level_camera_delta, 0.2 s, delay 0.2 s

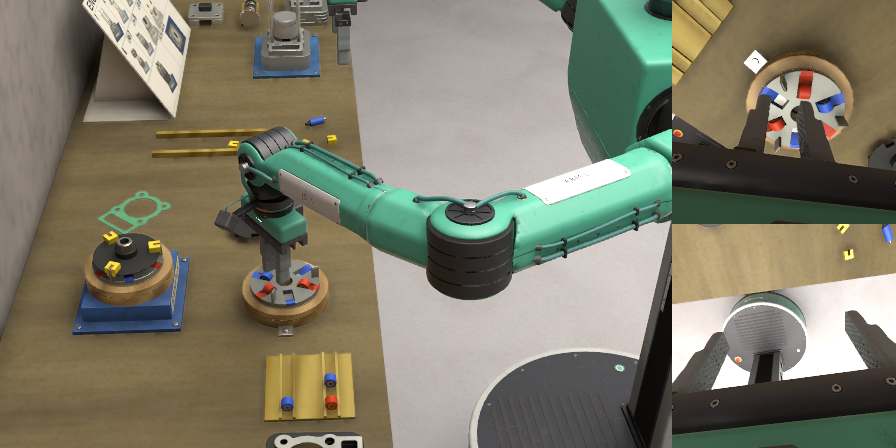R 0 783 1571, 0 100 0, -8 0 100, 110. L -103 984 1199, -1 100 0, -60 -1 80, 26. Camera 1082, -1 60 80, 100 1 0

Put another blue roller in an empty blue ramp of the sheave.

R500499499500500500500 L548497407500541500500
